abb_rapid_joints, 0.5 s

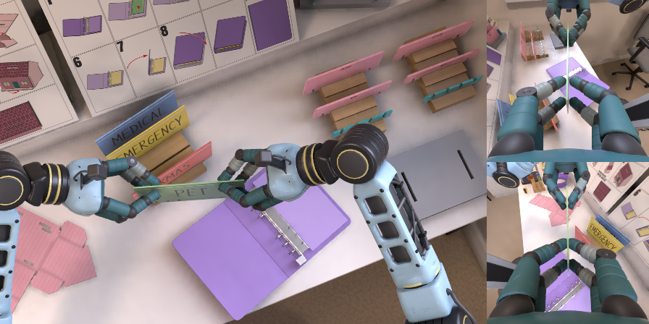R joints 50 11 -37 82 85 -87 39, 489 63 254, -17 78 -60, 98 20 -3, 0, tips 19 -6 130, 19 6 130, -19 6 131, -19 -5 130. L joints 15 34 6 109 91 -95 39, 460 196 247, 17 -82 -54, -98 -21 1, 4, tips 19 10 130, 19 -10 131, -19 -10 131, -19 10 131. Torso joints 717. Base. Camera 241 18 1310, 26 3 -96, 14 -99 1
T_ROB_R: MoveAbsJ [50.4,11.3,-37.1,82.4,84.9,-87.3,38.8], vmax, fine, tool0;
T_ROB_R: g_MoveTo 0.0;
T_ROB_R: Set_thumb [18.6,-5.6,130.2];
T_ROB_R: Set_index [18.6,6.0,130.4];
T_ROB_R: Set_middle [-18.6,6.2,130.5];
T_ROB_R: Set_ring [-18.6,-5.5,130.2];
T_ROB_L: MoveAbsJ [14.9,34.1,6.2,109.4,91.0,-94.5,38.8], vmax, fine, tool0;
T_ROB_L: g_MoveTo 3.9;
T_ROB_L: Set_thumb [18.6,9.8,130.2];
T_ROB_L: Set_index [18.6,-10.3,131.0];
T_ROB_L: Set_middle [-18.6,-10.0,130.6];
T_ROB_L: Set_ring [-18.6,9.8,130.8];
Set_torso [717.4];
Set_base [0.0,0.0,0.0];

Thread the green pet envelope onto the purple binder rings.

T_ROB_R: MoveAbsJ [49.6,13.1,-36.1,82.8,85.9,-88.1,37.4], vmax, fine, tool0;
T_ROB_R: Set_thumb [18.6,16.5,116.4];
T_ROB_R: Set_index [18.6,-25.7,106.6];
T_ROB_R: Set_middle [-18.6,-25.7,106.6];
T_ROB_R: Set_ring [-18.6,25.7,106.9];
T_ROB_L: MoveAbsJ [15.1,34.9,7.5,109.3,92.3,-95.6,38.9], vmax, fine, tool0;
T_ROB_L: g_MoveTo 13.5;
T_ROB_L: Set_thumb [18.6,14.8,131.2];
T_ROB_L: Set_index [18.6,-14.5,131.0];
T_ROB_L: Set_middle [-18.6,-14.0,130.7];
T_ROB_L: Set_ring [-18.6,15.5,129.9];
Set_base [0.3,0.0,0.0];
